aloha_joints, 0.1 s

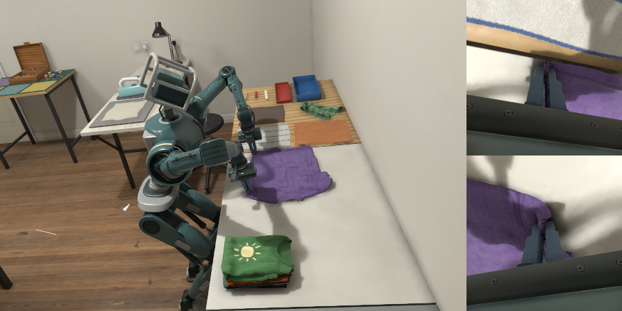R joints 125 36 -128 136 -92 60 4, 333 -136 15, 17 0 -99, -99 0 -17, 6. L joints 120 48 -125 132 91 -67 -10, 350 179 14, 10 0 -99, 99 1 10, 5. Torso joints 254. Base. Camera 475 -1387 950, -13 85 -51, 99 6 -14
[2.094, 0.837, -2.182, 2.309, 1.588, -1.169, -0.178, 0.04, 2.180, 0.621, -2.235, 2.377, -1.599, 1.041, 0.071, 0.06, 0.254, 0.000, 0.000, 0.000]

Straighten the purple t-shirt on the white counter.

[2.091, 0.839, -2.180, 2.306, 1.598, -1.169, -0.187, 0.05, 2.180, 0.623, -2.232, 2.369, -1.574, 1.046, 0.051, 0.07, 0.254, 0.000, 0.000, 0.000]
